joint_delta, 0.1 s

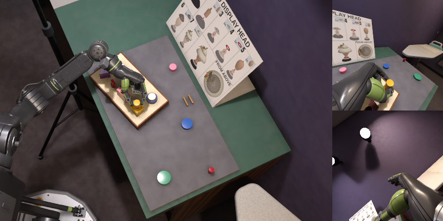R joints 22 21 11 141 -116 64 -109, 403 -117 411, 19 98 -3, 95 -18 28, 96, tips 15 -12 123, 21 106 124, 4 106 125, -13 107 122, -28 104 102. L joints -6 40 47 90 87 -84 4, 384 486 122, 21 -74 -64, -97 -26 -1, 8, tips 15 -32 124, 15 -65 125, 7 -45 63, -10 -42 56, -22 -42 51. Torso joints 449. Base. Camera 511 -65 1486, -1 36 -93, 99 12 3

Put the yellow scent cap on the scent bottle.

L499498498498499502496492t501485495i502515495m500500500r500500500l500500500 B500500500
